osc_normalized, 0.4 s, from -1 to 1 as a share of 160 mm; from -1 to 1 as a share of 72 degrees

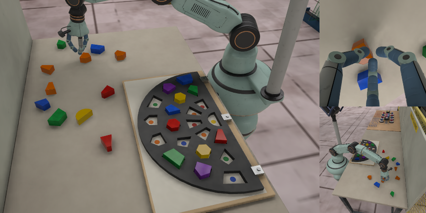R 664 -234 54, 13 -4 -99, 19 -98 6, 14, tips 0 -15 147, 13 8 147, -13 8 147. Base. Camera 583 918 742, -19 -70 -69, -97 24 2

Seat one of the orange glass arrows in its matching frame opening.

[-0.223, 0.001, 0.045, 0.032, 0.092, 0.000, 0.80, 0.000, 0.000, 0.000, 0.000, 0.000, 0.000, 0.000, 0.000, 0.000, 0.000, 0.000, 0.000]
